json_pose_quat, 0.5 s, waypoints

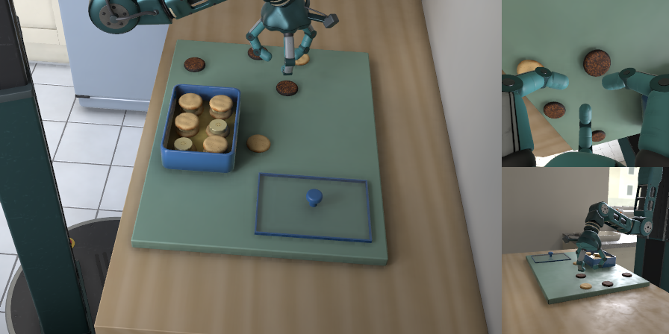R 418 -66 967, -1 -9 -100, -95 -30 4, 48, tips 0 -33 137, 28 16 136, -28 16 137. Base. Camera -48 -1098 1829, 26 65 -72, 94 -33 4
{"arm": {"position": [0.418, -0.066, 0.967], "rotation": [0.038, 0.806, -0.590, 0.021], "gripper": 0.048, "thumb": [0.000, -0.033, 0.137], "index": [0.028, 0.016, 0.136], "middle": [-0.028, 0.016, 0.137]}, "base": [0.000, 0.000, 0.000]}

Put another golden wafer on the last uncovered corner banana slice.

{"arm": {"position": [0.477, -0.012, 0.942], "rotation": [0.001, 0.770, -0.638, -0.003], "index": [0.028, 0.016, 0.137]}}
